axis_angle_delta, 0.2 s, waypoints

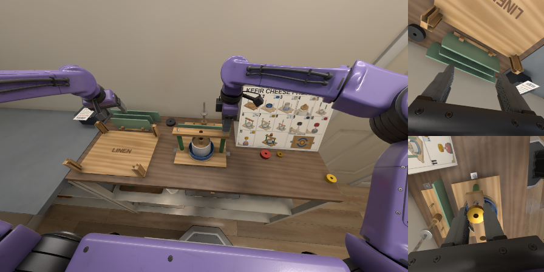R 506 -52 211, 0 0 -100, -100 -1 0, 27. L 553 432 210, 40 14 -91, -35 94 0, 74. Base. Camera 126 6 603, 63 5 -78, 8 -100 0

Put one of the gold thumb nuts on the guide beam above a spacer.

right position: 0.0 0.0 -1.7; rotation: 0.68 -0.56 0.47 0.1; gripper: 1.8
left position: 0.0 0.0 0.0
base: 0.0 0.0 0.0
